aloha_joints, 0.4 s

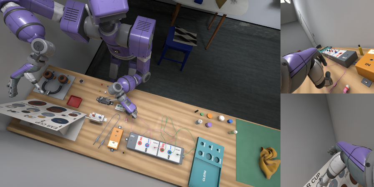R joints 4 133 32 135 -129 70 -13, 529 -229 387, 73 27 -63, 44 -89 12, 96, tips 15 -12 123, 21 106 124, 4 106 125, -13 107 122. L joints 28 8 -26 125 -56 -105 73, 435 234 85, 33 30 -90, -32 -86 -40, 12, tips 17 -28 106, 18 -66 108, 6 -44 74, -10 -40 66. Torso joints 431. Base. Camera 615 303 961, -38 -6 -92, -27 96 5
[0.482, 0.134, -0.453, 2.176, -0.981, -1.825, 1.270, 0.12, 0.017, -0.028, 0.106, 0.018, -0.066, 0.108, 0.006, -0.044, 0.074, -0.010, -0.040, 0.066, 0.071, 2.326, 0.551, 2.357, -2.249, 1.220, -0.221, 1.00, 0.015, -0.012, 0.123, 0.021, 0.106, 0.124, 0.004, 0.106, 0.125, -0.013, 0.107, 0.122, 0.431, 0.000, 0.000, 0.000]

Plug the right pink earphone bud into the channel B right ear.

[0.423, -0.010, -0.426, 2.182, -1.038, -1.869, 1.508, 0.12, 0.017, -0.028, 0.106, 0.017, -0.065, 0.108, 0.006, -0.044, 0.074, -0.010, -0.040, 0.066, 0.071, 2.326, 0.551, 2.358, -2.250, 1.220, -0.221, 1.00, 0.015, -0.012, 0.123, 0.021, 0.106, 0.124, 0.004, 0.106, 0.125, -0.013, 0.107, 0.122, 0.431, 0.000, 0.000, 0.000]
